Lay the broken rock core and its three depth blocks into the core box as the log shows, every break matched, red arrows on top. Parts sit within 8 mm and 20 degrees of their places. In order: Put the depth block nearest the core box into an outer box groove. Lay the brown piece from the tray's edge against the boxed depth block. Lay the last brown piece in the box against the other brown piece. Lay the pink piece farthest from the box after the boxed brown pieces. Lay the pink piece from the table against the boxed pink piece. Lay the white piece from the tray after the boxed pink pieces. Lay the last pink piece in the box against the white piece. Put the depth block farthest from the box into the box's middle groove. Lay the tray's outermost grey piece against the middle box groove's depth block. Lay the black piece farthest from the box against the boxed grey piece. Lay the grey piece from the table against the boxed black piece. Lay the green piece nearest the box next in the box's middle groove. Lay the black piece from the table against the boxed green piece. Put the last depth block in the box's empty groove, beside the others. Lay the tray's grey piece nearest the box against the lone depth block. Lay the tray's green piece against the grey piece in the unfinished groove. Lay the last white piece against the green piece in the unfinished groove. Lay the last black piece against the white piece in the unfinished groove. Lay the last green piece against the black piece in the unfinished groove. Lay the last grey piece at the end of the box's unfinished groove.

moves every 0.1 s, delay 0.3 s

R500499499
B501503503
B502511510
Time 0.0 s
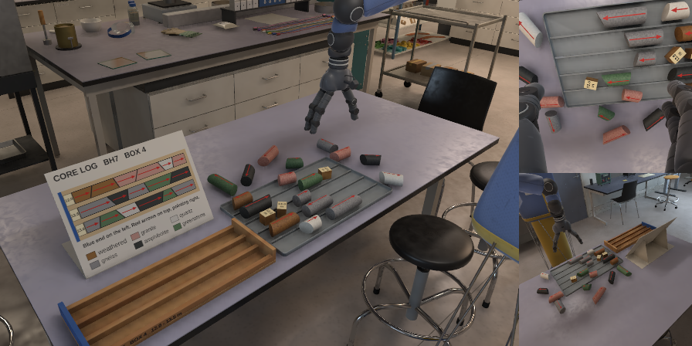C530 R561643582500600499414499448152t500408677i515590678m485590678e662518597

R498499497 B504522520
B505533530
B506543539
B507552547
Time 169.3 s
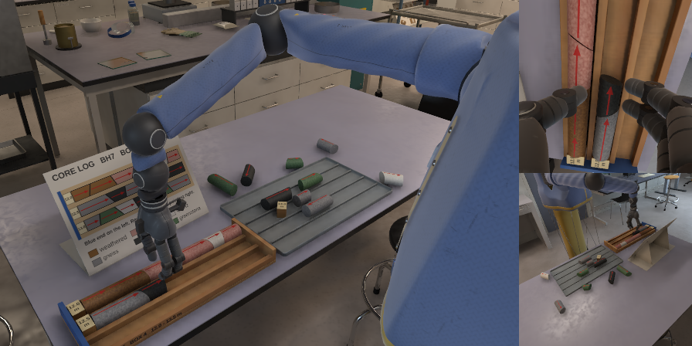C530 R441685462495600503571506430047t500465676i515534678m485534678e510559532

R538498557499482498500e553493541
R539499557500483499500i500501500e553494537
R538499555500484499500e555494535
R538498555500485499500e554494530
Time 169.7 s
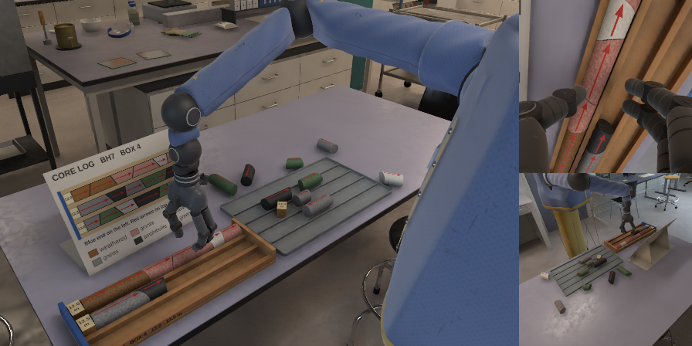C530 R457684486496600501587505450047t500465676i515534678m485534678e529553550

R538499556500486499500e556496528
R538499556500486499500e556496525
R538498556500486499500e556496522
R538499555501486499500e553497518
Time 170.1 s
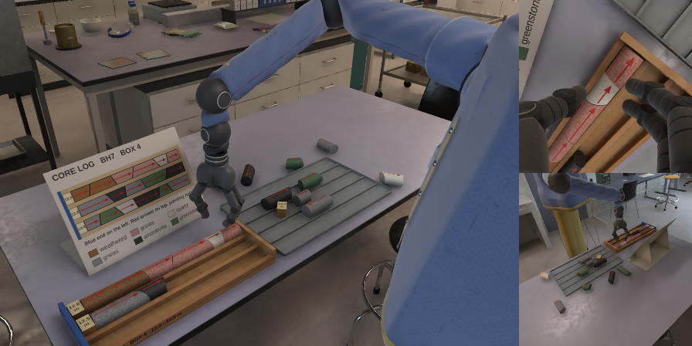C530 R473684510496600500596504472047t500465676i515535678m485534678e553550565

R538499557501487499500e554498516
R537499556501488499500e552500513
R538499556500488499500e558512513
R538498556500487499500e555515510
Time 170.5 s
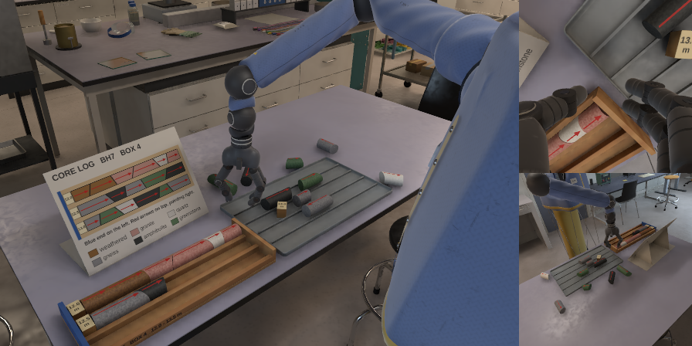C530 R489684534497600499600503492047t500465676i515535678m485534678e577548574

R539498557501488499500e551509507
R538499557501488499500e545503504
R538498556501488499500e541501502
R537499556501488499500e538502501
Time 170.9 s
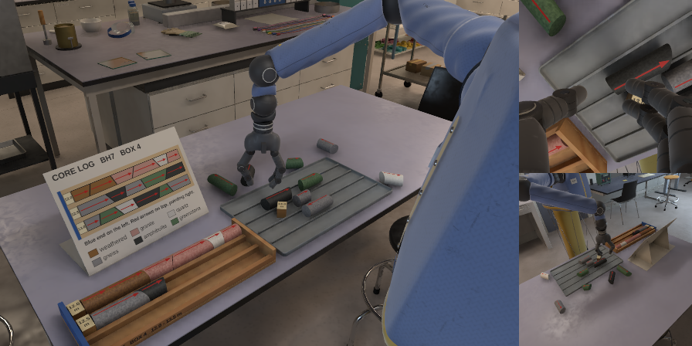C530 R505684558497600498599503511047t500465676i515535678m485534678e600550579

R537498556501488500500e535502500
R538499556501488499500e531508499
R538498556501489499500e531513499
R537498556501490499500e525512498
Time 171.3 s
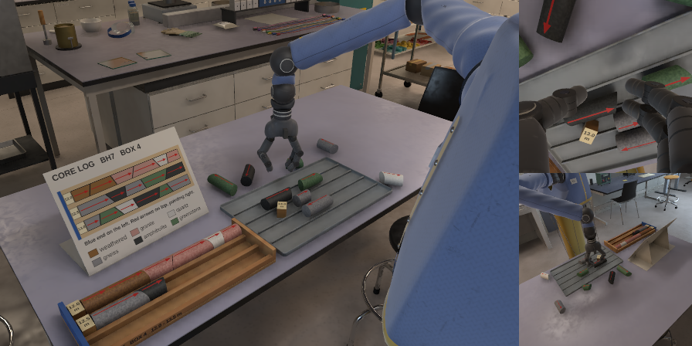C530 R520684583498600498596502528047t500465676i515535678m485534678e619551580

R537497556501490499500e518503499
R538499556501490499500e514504498
R537497557501491500500e509499499
R538500556501491500500
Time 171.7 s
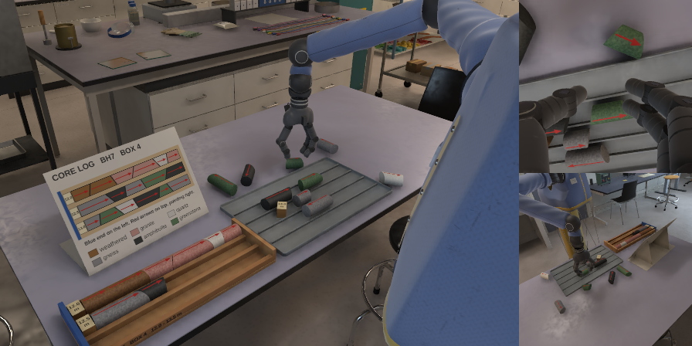C530 R536684607499600498590502543047t500464676i515535678m485534678e632554580

R537497557502491499500
R537500555502492499500
R536500554502492499500
R533504548502492499500
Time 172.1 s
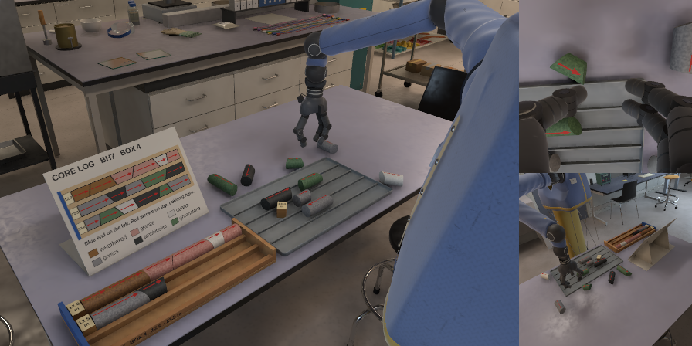C530 R552684632499600498583502555047t500464676i515535678m485534678e639555579

R527509540501494499500e479504504
R518513527501497500500
R509514515502498500500
R505511505
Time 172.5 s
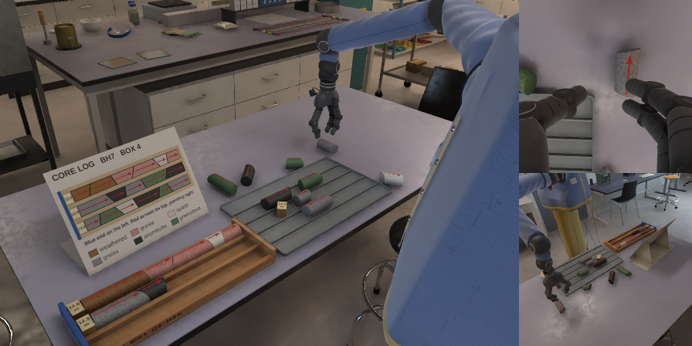C530 R567686654500600499576501564047t500464676i515535678m485534678e637556579

R501504501
hold
hold
hold
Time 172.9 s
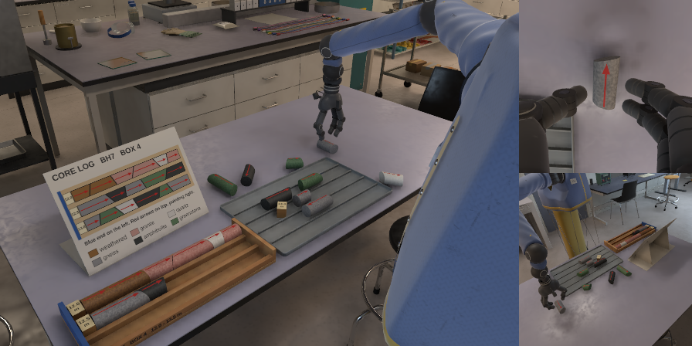C530 R571692660500600499575501566047t500464676i515535678m485534678e632558580

hold
hold
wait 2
R500506498t500499500m500501500
R500515498
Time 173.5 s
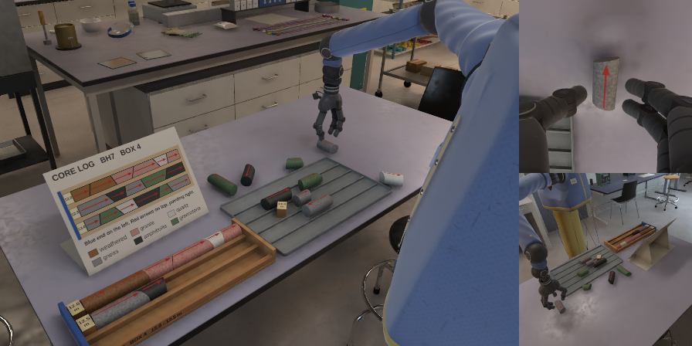C530 R570692660500600500575500566047t500464676i515535678m485534678e632558580

R500521498
R500520499
R500517499
R500511498
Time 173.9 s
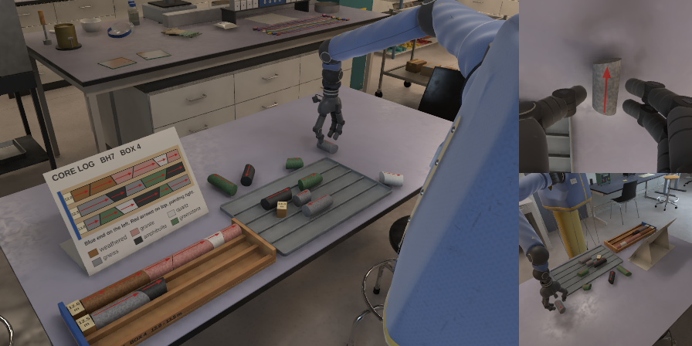C530 R570696660500600500575500566048t500464676i515535678m485535678e631560580

R500504498
hold
hold
R500498498
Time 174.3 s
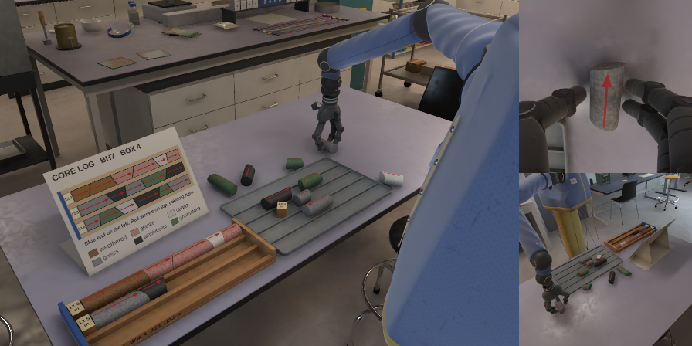C530 R570703660500600500575500566049t500464676i515535678m485535678e628563580

Rt500504500i500496500m500495500
Rt500505500i500495500
Ri500495500m500495500
Rt500505500i500495500m500495500
Rt500505500i500501500m500500499
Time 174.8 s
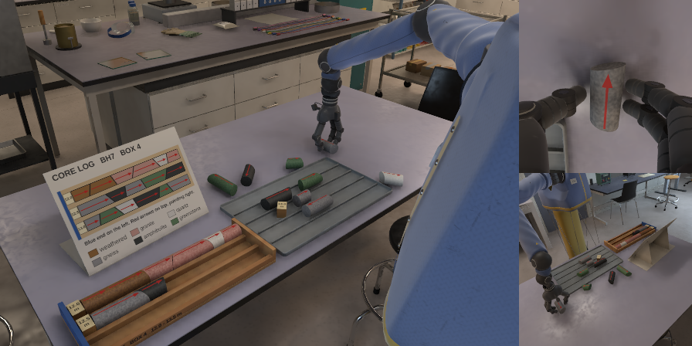C530 R570704660500600500575500566048t500464676i515534678m485534678e628564580

Rt500505499i500496499m500495499
Rt500515495i500487496m500487496
Rt500525490i500478493m500477493
Rt500528488i500476492m500476492
Rt500529488i500476492m500475492
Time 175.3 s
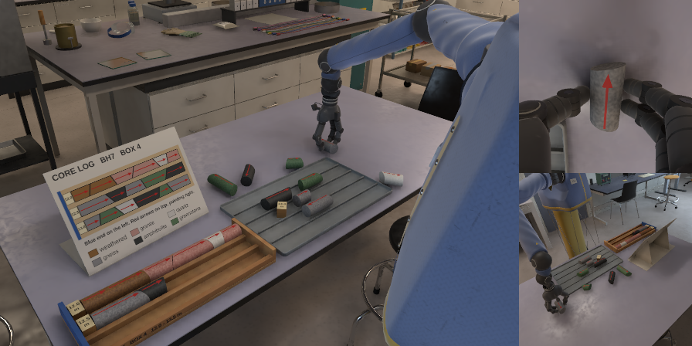C530 R570704660500600500575500566039t500470677i515531678m485531678e628564580

R501496498
R501488498
R500478498500501500500
R499466498
R498458495500503500500
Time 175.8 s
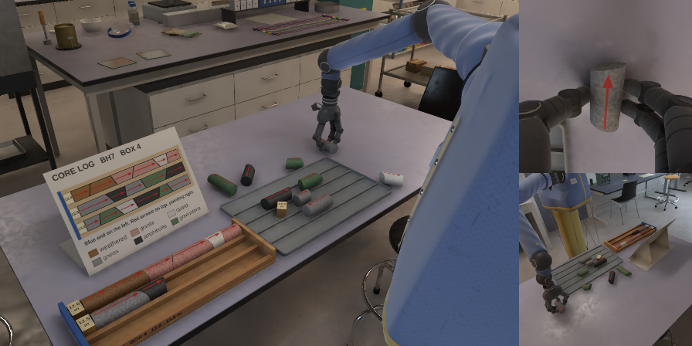C530 R570704660500600500575500566036t500471676i515529678m485529678e628564580

R492459484500505500500
R484466472500507500500
R477479461500508499500e503494499
R472488455499508499500e498496500
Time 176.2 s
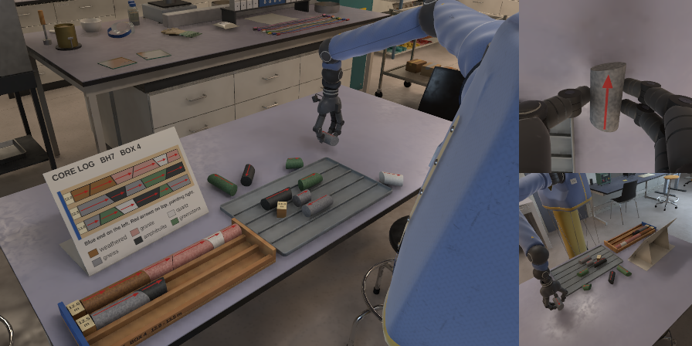C530 R570692659500600500576500565036t500471676i515529678m485529678e633559580

R471494452499508500500e498497500
R471496451499509500500
R472497451499509500500
R471497451499508501500
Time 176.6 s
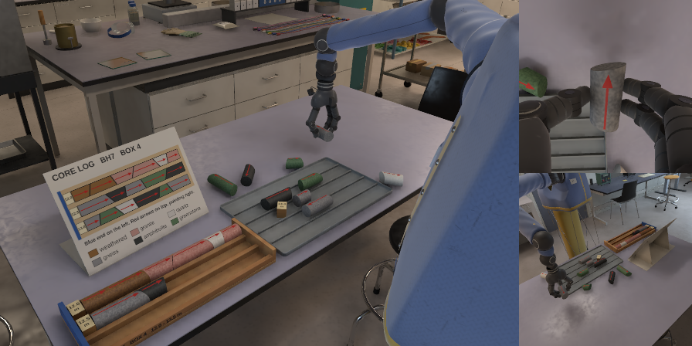C530 R561683645500600501583499556036t500471676i515529678m485529678e639555579

R472498451499508501500
R472498451499508500500e485498502
R471498451500508500500
R470497451500508500500
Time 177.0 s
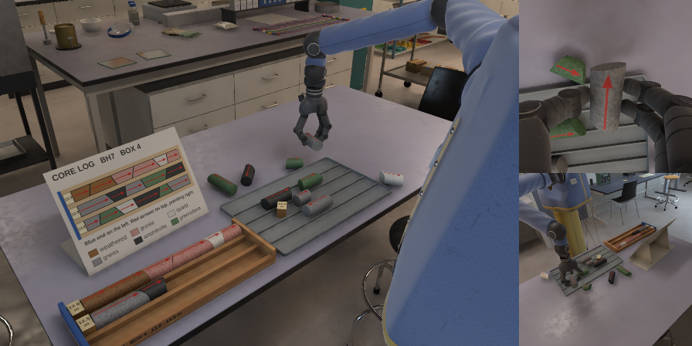C530 R549683625500600500589500545036t500471676i515529678m485529678e639555579

R472498451499509500500
R471497452499510501500
R472497452499510501500e477499502
R471497451500511501500e471498501
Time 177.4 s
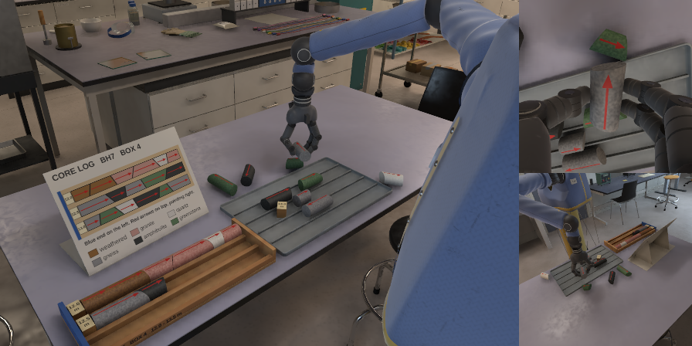C530 R537683605501600501594499534036t500471676i515529678m485529678e634554580

R470497451500511500500
R472498452499510500500
R471496453499510500500
R472498452500510500500e466501500
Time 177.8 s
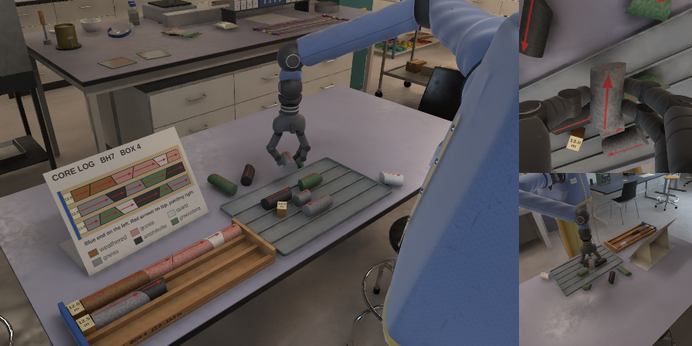C530 R524683585500600501598500520036t500471676i515529678m485529678e624553580

R471497451500511501500e463500498
R471497451499511501500e463499497
R472498452499511500500
R471497452500511500500
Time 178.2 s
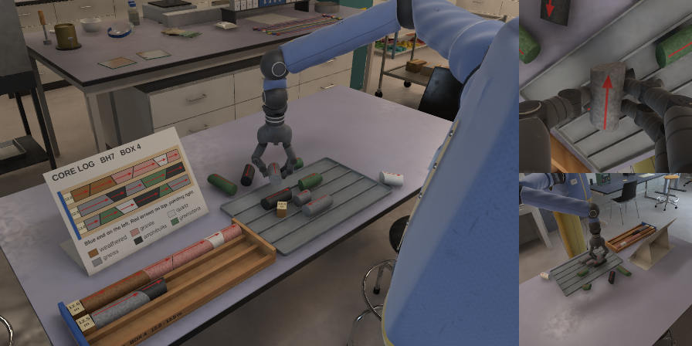C530 R512683566501600500600499504036t500471676i515529678m485529678e610554580

R472498452500510500500
R471497451500510501500e458503491
R471497452500511501500e457503489
R471497451499512501500e456503487
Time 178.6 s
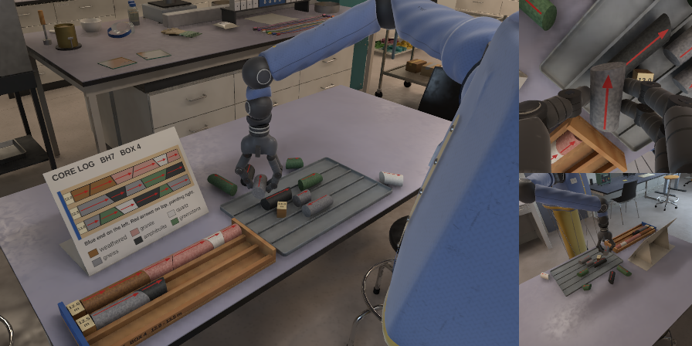C530 R500683546501600500599499488036t500471676i515529678m485529678e593554579

R471497452499512500500
R471497451500512500500
R472499452500512500500
R471497452500512501500
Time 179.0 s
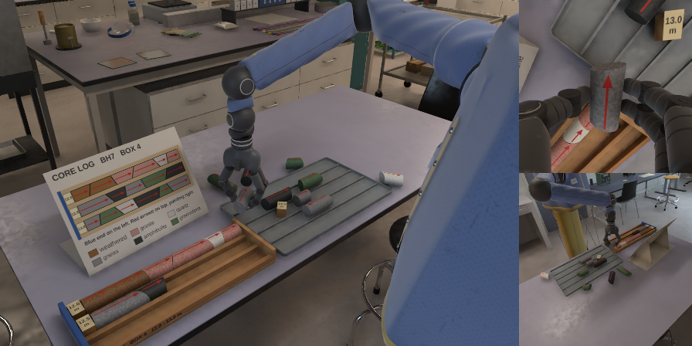C530 R487683526500600500596500472036t500471676i515529678m485529678e574555574

R472498452500512501500
R471497451500513501500
R471498451500514500500
R471498452500514500500
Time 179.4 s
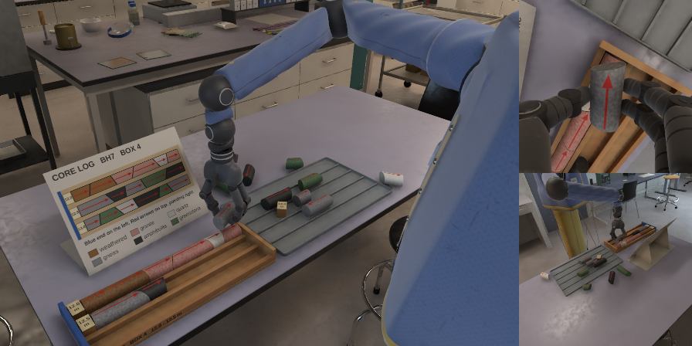C530 R475683506500600500590500456036t500471676i515529678m485529678e555558566

R471499452500514501500
R472500453500514501500
R476506458500512500500e459483466
R480510465500510500500
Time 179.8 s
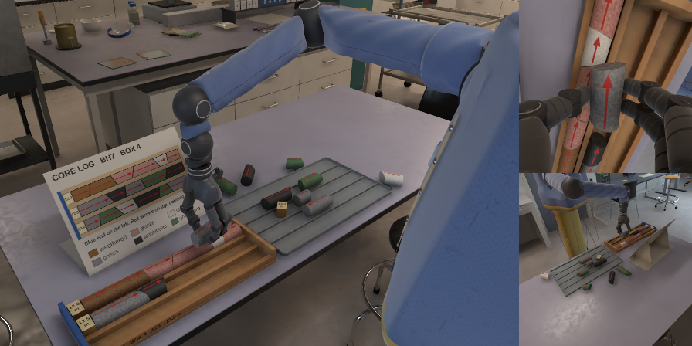C530 R463683486501600500579500439036t500471676i515529678m485529678e536562556

R486510478500506501500
R495512488
R499507497500501501500
hold
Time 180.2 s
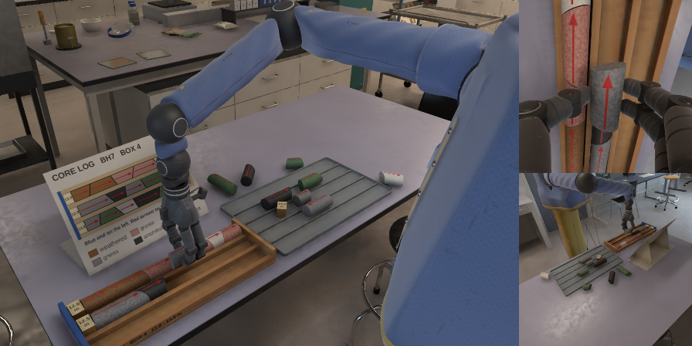C530 R452686468501600500567500426036t500471676i515529678m485529678e520559542

hold
R500498498
hold
hold
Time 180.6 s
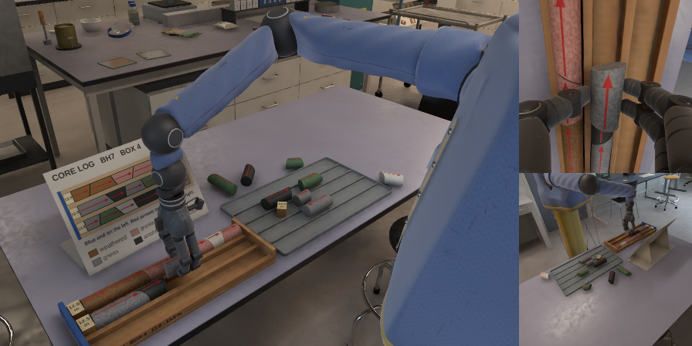C530 R450690466500600500564500424036t500471676i515529678m485529678e518562540

hold
R501498500
hold
hold
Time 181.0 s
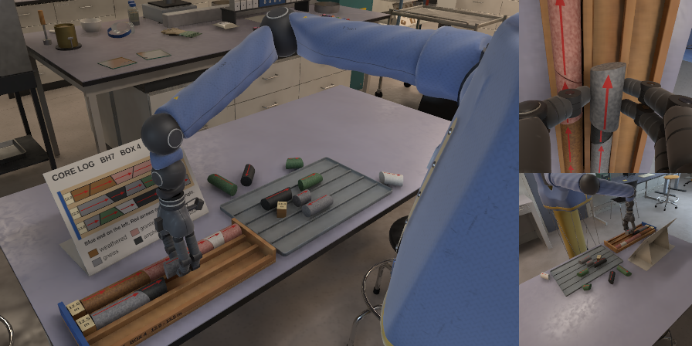C530 R450690465500600500565500424036t500471676i515529678m485529678e517562540

hold
R500505499
R500512500501500502500
R499515499502500503500
R498513497
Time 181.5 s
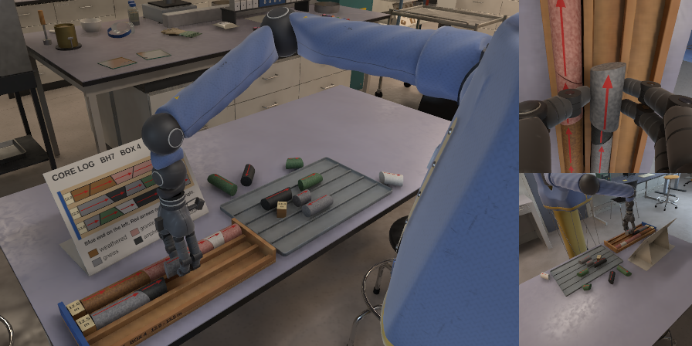C530 R450690466500600500565500424036t500471676i515529678m485529678e518562540

R497510496501500502500
R497507496
R499503497
hold
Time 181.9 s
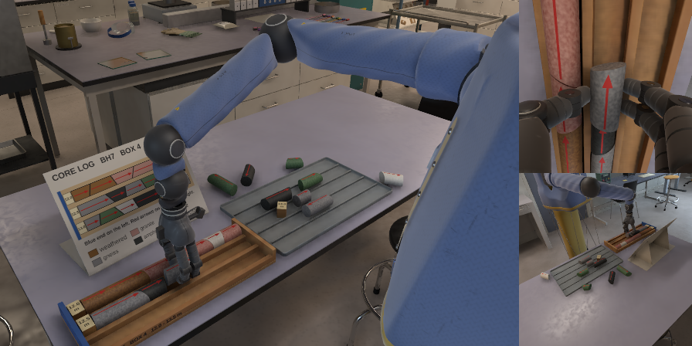C530 R449697465497600502565503424036t500471676i515529678m485529678e517566539

hold
R501499499t500521492i500482494m500481494
Rt500507498i500494499m500493499
R500498499t500499500i500501500m500501500
Rt500498500i500502500m500502500
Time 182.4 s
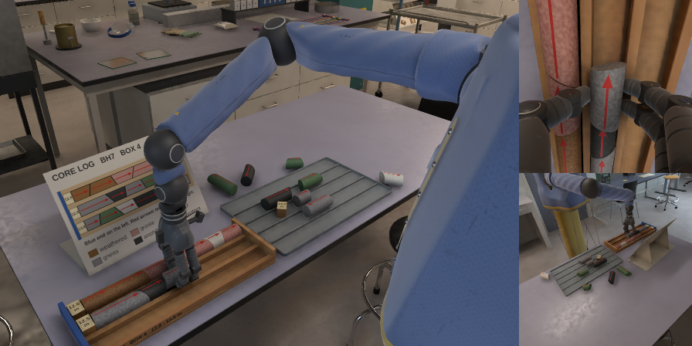C530 R449699465496600502564504424036t500471676i515529678m485529678e516568538

Rt500497500i500503500m500503500
Rt500497500i500503500m500503500
Rm500503500
Rt500497500
Rt500496500
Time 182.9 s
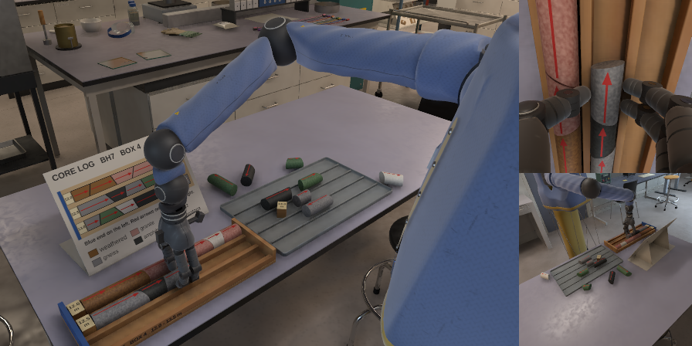C530 R449698465496600502564504424040t500469676i515531678m485531678e516568538

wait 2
R501498500t500496501
R501496500t500495501
R500487499
R501478501
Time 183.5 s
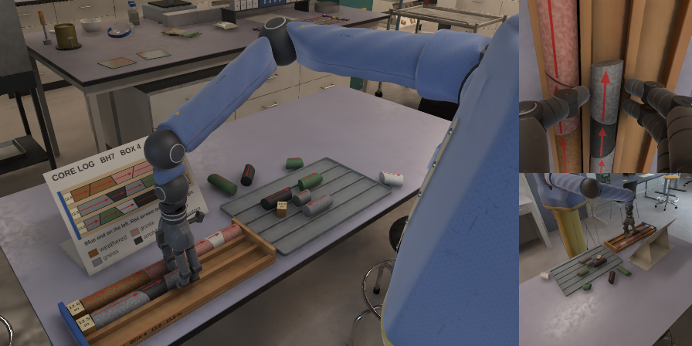C530 R449698465496600502565504424044t500468675i515534678m485534678e516568538

R506470509501498500500e508479509
R513468520501495500500t500501500
R522475535500487499500
R529485548499479499500e544483537
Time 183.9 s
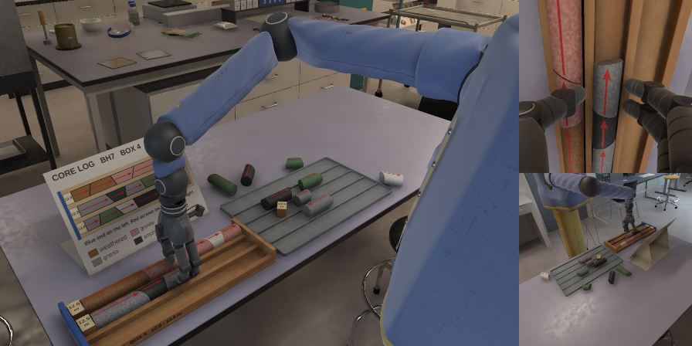C530 R449692466496600502565504424048t500463676i515534678m485534678e517566539

R532493555499474499500
R533497556500474499500
R534501556500474498500
R534499556501475498500e550491528
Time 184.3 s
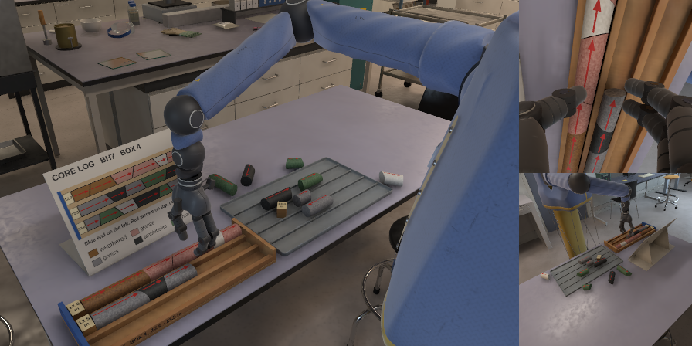C530 R459684482495600501580504440048t500464676i515534678m485534678e530556550

R533498556501476499500e552490526
R533498556500476499500e553492524
R534497556500476499500e552493521
R532499556501476499500e547493517
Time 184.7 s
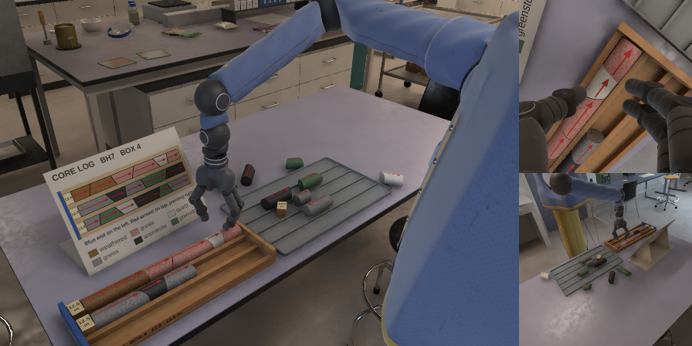C530 R473684506496600500596503474047t500464676i515534678m485534678e551552564

R530500557501477499500
R524498557501478499500
R511498556501480499500
R498498556501480499500e510497502
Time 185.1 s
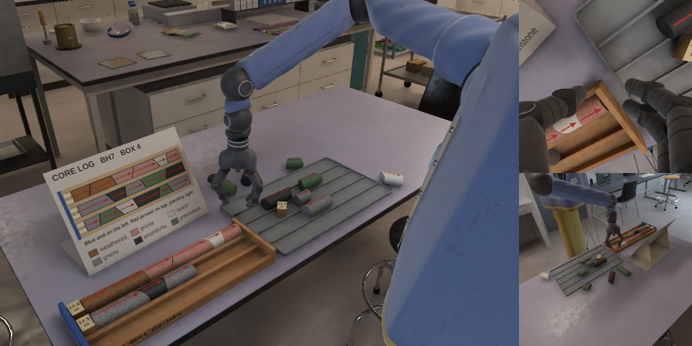C530 R486684531497600499600503509047t500464676i515534678m485534678e573548573

R482499555501479499500e491494497
R470498553501478499500e478497494
R463499549501479499500e470511493
R463502545502481500500e468515492
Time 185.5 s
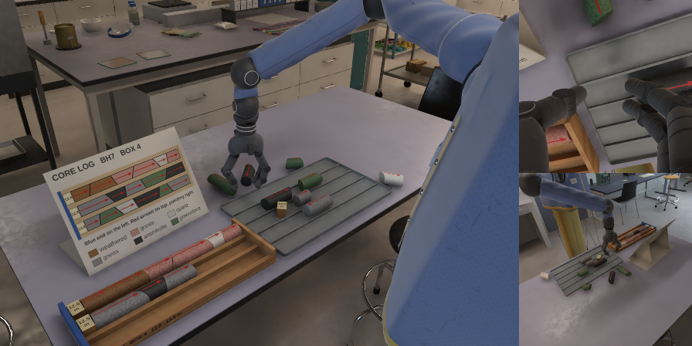C530 R489684555498600498592502538047t500464676i515534678m485534678e585547576

R468507537502485500500
R475511528502489500500
R485514516501493501500
R493514507501496501500
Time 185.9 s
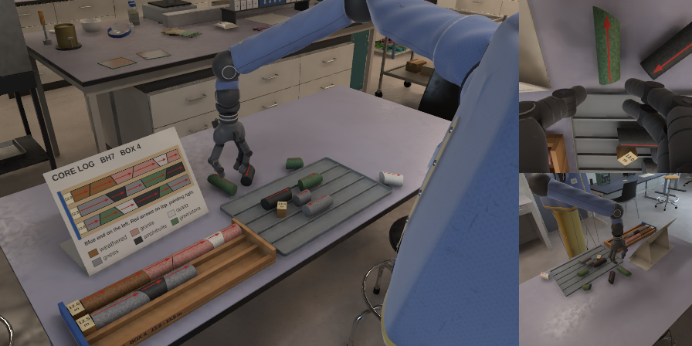C530 R475685576500600498578501563047t500464676i515534678m485534678e575548574

R498508501
hold
R500499498
hold
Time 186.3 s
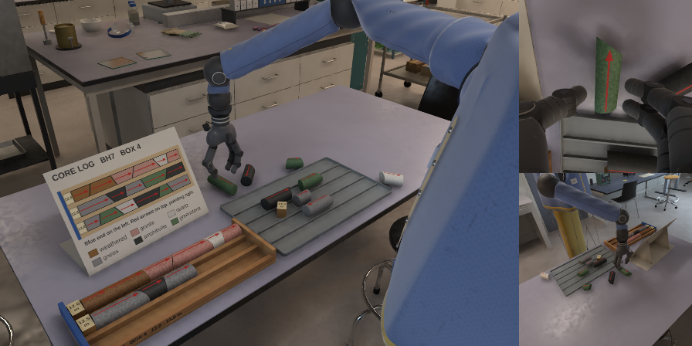C530 R469691583500600499571501570047t500464676i515534678m485534678e566552571

R500500499t500499500i500501500
R500507500
R501515502501501500500
R501521501
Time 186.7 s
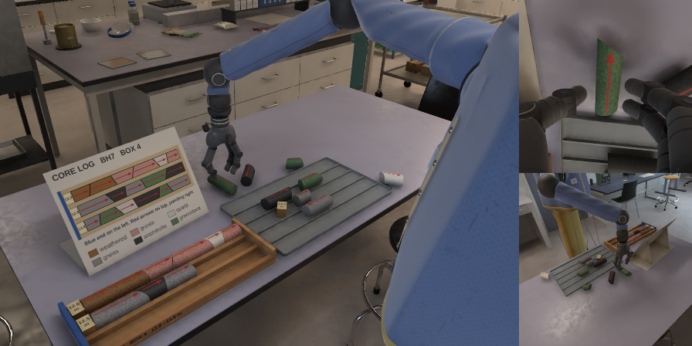C530 R469692583500600499571501570047t500464676i515534678m485534678e565552571

R500522500
R500519499
R501513499501500500500
R501505498
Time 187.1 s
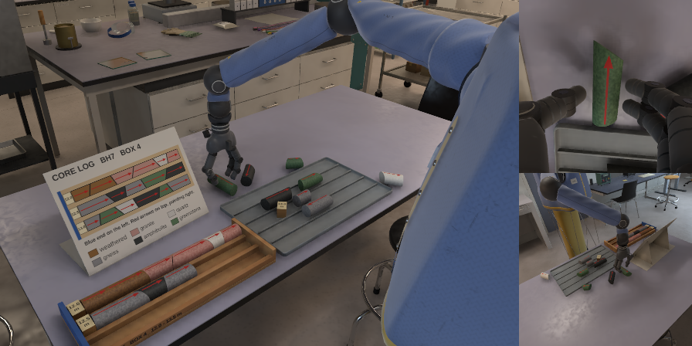C530 R469699584500600500572500570049t500463676i515535678m485534678e564556570

hold
hold
hold
hold
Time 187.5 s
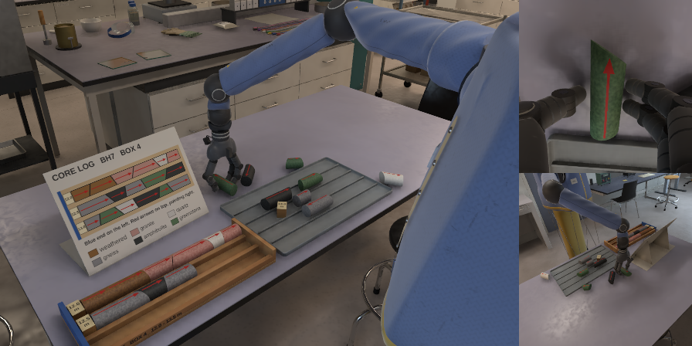C530 R469704584500600500572500570049t500463676i515535678m485534678e562560570

hold
R500498499
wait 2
Rt500503500i500496500m500495500
Rt500504500i500495500
Rt500504500m500495500
Rt500504500i500495500m500499500
Rt500504500i500501500
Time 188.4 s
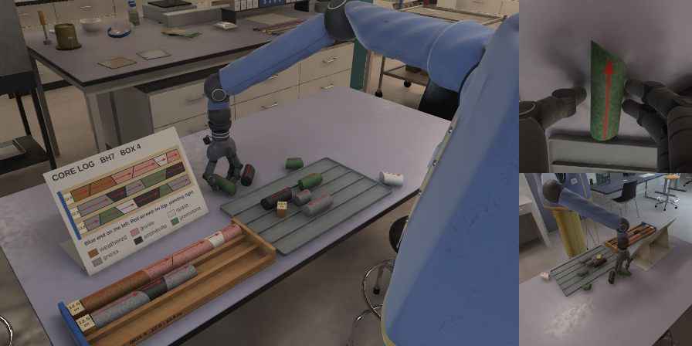C530 R469704584500600501572500569046t500465676i515533678m485533678e562560570

R500498498t500504501m500501500
Rt500504499i500495499m500494499
Rt500514495i500484496m500484496
Rt500524490i500476492m500476492
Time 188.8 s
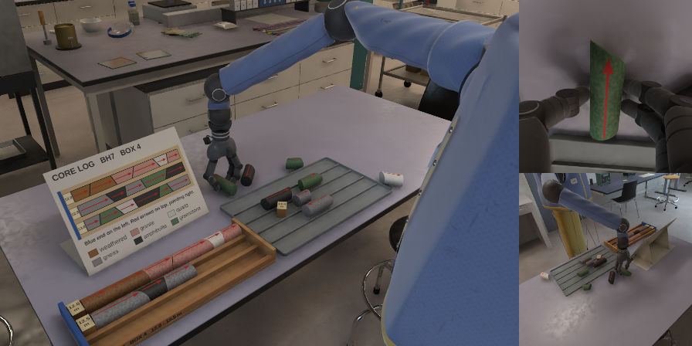C530 R469704584500600501572500569040t500469676i515531678m485532679e562560570

Rt500527489i500475492m500475492
Rt500528489m500475492
Ri500476492
R500496499
R500489499
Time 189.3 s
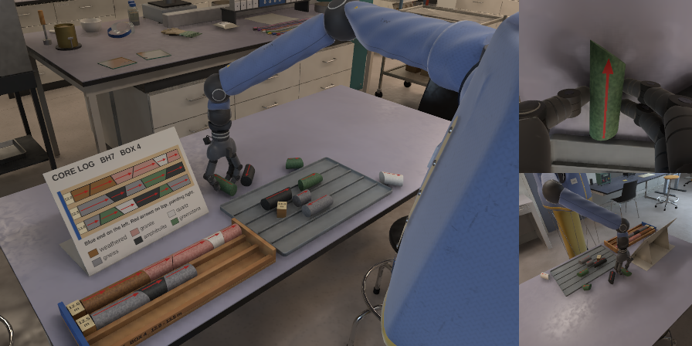C530 R469704584500600501572500569036t500471676i515529678m485529678e562560570

R501479499
R501466498500502500500
R502457496500505500500
R509457489500510500500e513482504
R517465479500514500500e519485506
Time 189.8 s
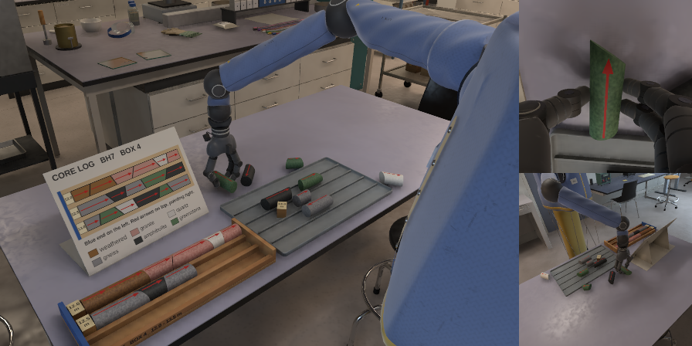C530 R469700584500600501572500569036t500471676i515529678m485529678e563558570

R525478469500517500500e525493508
R530485464500519500500e528500509
R533493461499519500500e527503508
R532496460499519500500
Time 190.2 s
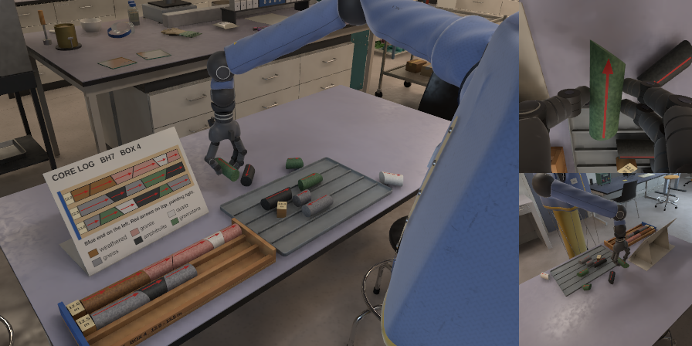C530 R473684578500600501582500557036t500471676i515529678m485529678e571550572

R528498460499519499500
R522497460499518499500
R516498456499518500500
R511498454500519500500
